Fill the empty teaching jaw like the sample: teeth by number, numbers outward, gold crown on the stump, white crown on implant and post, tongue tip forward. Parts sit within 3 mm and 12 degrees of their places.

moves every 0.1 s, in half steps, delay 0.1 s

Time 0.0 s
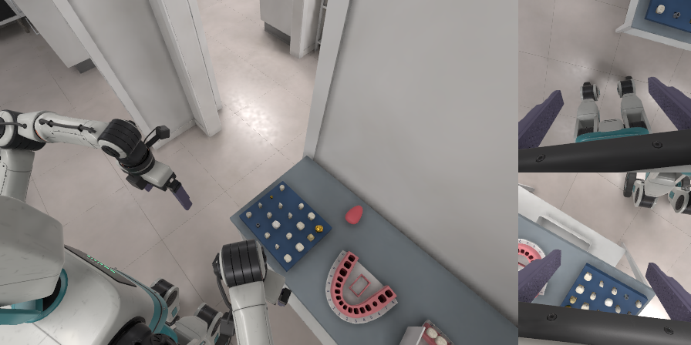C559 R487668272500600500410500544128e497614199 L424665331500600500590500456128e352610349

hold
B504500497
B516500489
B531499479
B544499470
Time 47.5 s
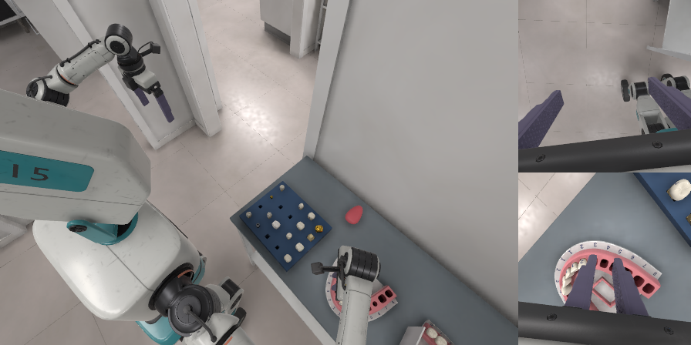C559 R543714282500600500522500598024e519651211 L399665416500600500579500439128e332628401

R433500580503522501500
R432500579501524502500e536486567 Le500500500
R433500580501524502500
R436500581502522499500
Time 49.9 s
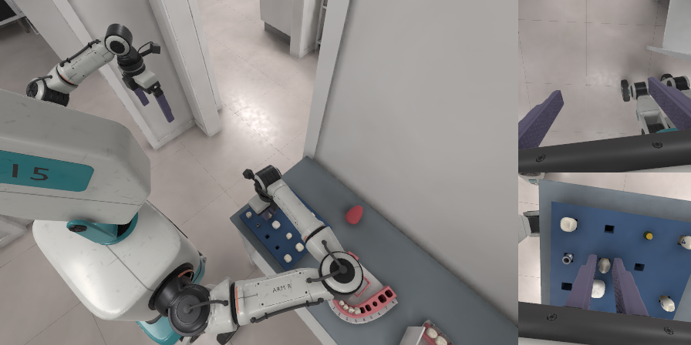C559 R496724339500600500576500565024e533650275 L399665416500600500579500439128e332628401

hold
hold
R500500500502500499489
hold
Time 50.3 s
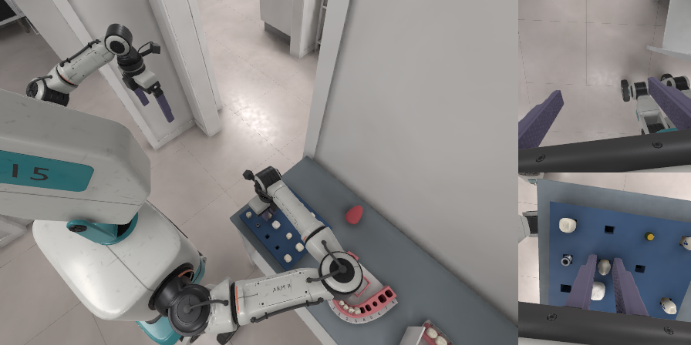C559 R496725339500600500576500565024e533650275 L399665416500600500579500439128e332628401

hold
hold
hold
hold
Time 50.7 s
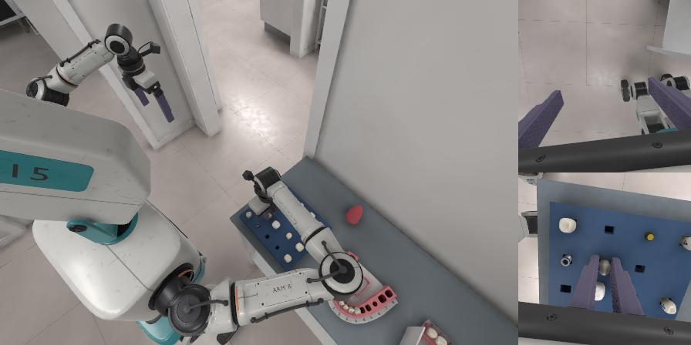C559 R496725339500600501576500565017e533650274 L399665416500600500579500439128e332628401

hold
R500500500500500500495
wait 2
R500478500
R502452499
R509434492498508501500
R520428479498516501500e501464474
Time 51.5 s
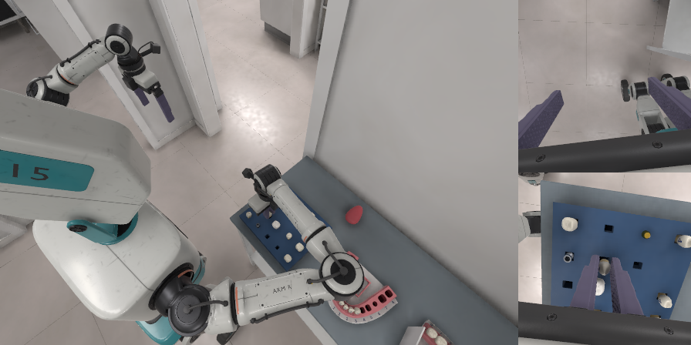C559 R496720339500600501576499565017e533648274 L399665416500600500579500439128e332628401

R537446456500522500500e505472441
R554470434500524500500
R564488423498524501500
R565498421497524499500
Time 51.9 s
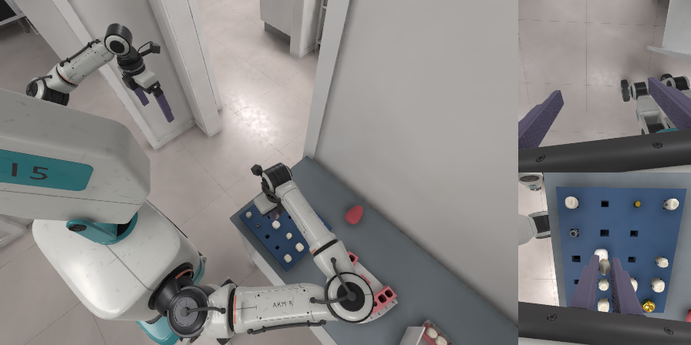C559 R504708330500600501585500552017e534643261 L399665416500600500579500439128e332628401

R564500423497524499500
R564500423497524499500
R565500421499526498500
R565500421499526498500
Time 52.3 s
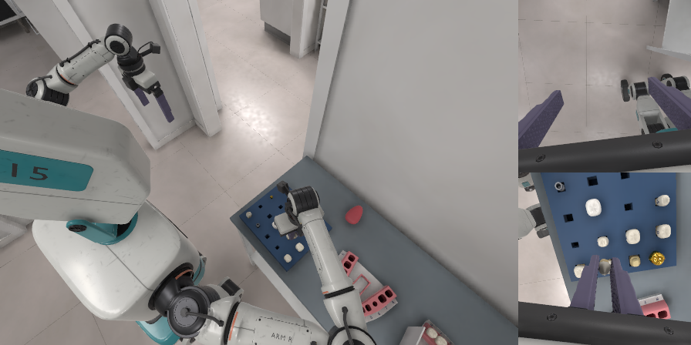C559 R518708313499600500593501536017e532646239 L399665416500600500579500439128e332628401

R566500422497524499500
R566502422497524499500
R566502422500524500500
R564502423500524500500
